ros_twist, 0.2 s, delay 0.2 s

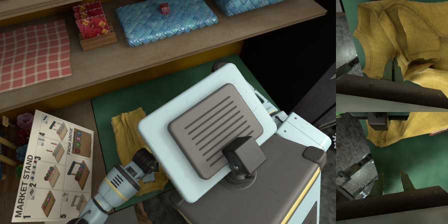R 318 -5 123, 3 6 -100, 92 -40 1, 40. L 389 126 22, 2 -1 -100, 78 -62 2, 3. Base. Camera 127 216 980, 40 -33 -86, -70 -72 -4

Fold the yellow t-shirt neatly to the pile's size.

right_twist: {linear: {x: 0.000, y: 0.000, z: 0.000}, angular: {x: 0.00, y: 0.00, z: 0.00}}
right_gripper: {position: 0.040}
left_twist: {linear: {x: 0.011, y: 0.032, z: -0.001}, angular: {x: 0.00, y: 0.00, z: 0.00}}
left_gripper: {position: 0.004}
cmd_vel: {linear: {x: 0.000, y: 0.000}, angular: {z: 0.00}}
